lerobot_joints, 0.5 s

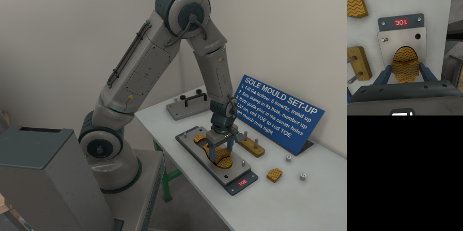R joints 72 34 15 129 -27 19 -76, 261 -328 64, 0 0 -100, -67 74 -1, 75. Torso joints 582. Base. Camera -366 -315 711, 78 20 -59, 18 -98 -9
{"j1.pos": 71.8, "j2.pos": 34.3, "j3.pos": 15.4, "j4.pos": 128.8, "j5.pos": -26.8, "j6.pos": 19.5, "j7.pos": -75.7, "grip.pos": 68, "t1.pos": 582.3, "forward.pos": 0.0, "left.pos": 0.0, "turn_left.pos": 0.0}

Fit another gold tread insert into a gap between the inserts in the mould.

{"j1.pos": 71.7, "j2.pos": 34.8, "j3.pos": 15.0, "j4.pos": 128.8, "j5.pos": -27.0, "j6.pos": 19.0, "j7.pos": -75.6, "grip.pos": 63, "t1.pos": 582.4, "forward.pos": -0.1, "left.pos": 0.0, "turn_left.pos": 0.0}
